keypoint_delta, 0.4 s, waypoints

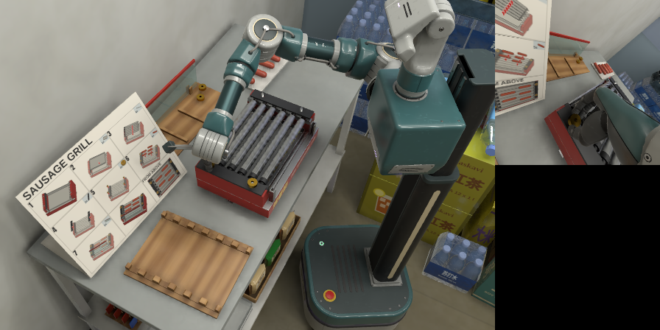R -98 1065 832, 0 100 0, -1 0 100, 19, tips 15 29 124, 22 63 126, 4 63 125, -13 57 122, -27 59 109. Base. Camera 1196, 1 79 61, 100 -1 0

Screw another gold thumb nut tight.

R501499500480501525519500476t502519494i499488496m500494498r500500500l500500500 B500500500
